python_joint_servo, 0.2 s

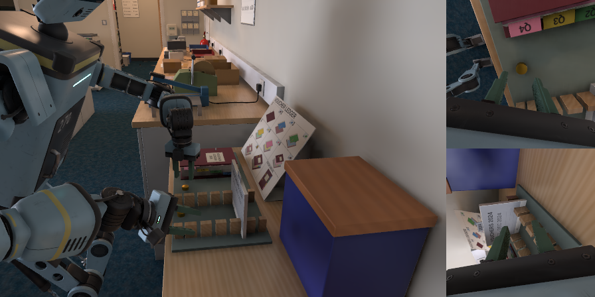R joints 34 79 -46 131 -11 -29 -24, 455 -299 115, 81 32 -49, -36 -38 -85, 40. L joints 90 17 -84 99 -115 92 145, 438 24 70, 0 0 -100, 90 -43 0, 44. Torso joints 408. Base. Camera 445 -911 591, 13 90 -41, 99 -14 1
right.servo_j([0.585, 1.378, -0.801, 2.279, -0.191, -0.508, -0.420])
right.gripper.move(0.040)
left.servo_j([1.577, 0.302, -1.459, 1.730, -2.005, 1.607, 2.526])
left.gripper.move(0.044)
torso.move(0.408)
base.move(0.000, 0.000, 0.000)

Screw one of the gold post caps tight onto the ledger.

right.servo_j([0.584, 1.378, -0.800, 2.278, -0.193, -0.506, -0.419])
left.servo_j([1.561, 0.303, -1.468, 1.719, -2.022, 1.586, 2.514])
